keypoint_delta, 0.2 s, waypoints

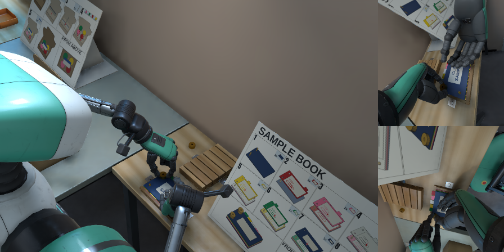R 2 937 776, -22 26 94, 7 97 -25, 17, tips 15 31 125, 21 63 125, 4 63 125, -12 63 121, -28 65 110. L -37 960 840, 0 100 0, -99 0 12, 8, tips 15 -31 124, 15 -63 126, 7 -45 63, -10 -43 56, -22 -42 51. Base. Camera 1000, 3 68 74, 100 -4 0

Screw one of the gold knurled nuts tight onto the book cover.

R500502499501496502501505500t500500500i500500500m500504500r500499500l500500500 L500500500497501489505501512t501502500i500499500m500500501r500500500l501501501 B500500500
